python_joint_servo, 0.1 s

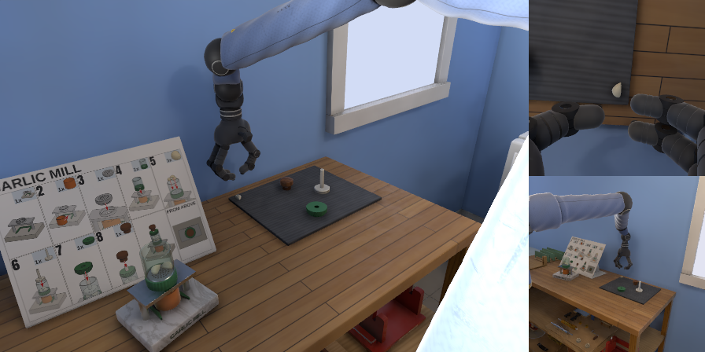R joints 100 2 -128 59 -62 28 50, 966 22 92, 0 1 -100, -19 98 1, 24, tips 0 -24 158, 15 23 160, -15 23 160. Torso joints 757. Base. Camera 22 327 583, 82 -34 -45, -41 -91 -5
arm.servo_j([1.754, 0.031, -2.226, 1.023, -1.079, 0.482, 0.864])
arm.gripper.move(0.024)
arm.move_thumb(0.000, -0.024, 0.158)
arm.move_index(0.015, 0.023, 0.160)
arm.move_middle(-0.015, 0.023, 0.160)
torso.move(0.757)
base.move(0.000, 0.000, 0.000)

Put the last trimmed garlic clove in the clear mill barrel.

arm.servo_j([1.717, 0.037, -2.208, 1.020, -1.079, 0.439, 0.815])
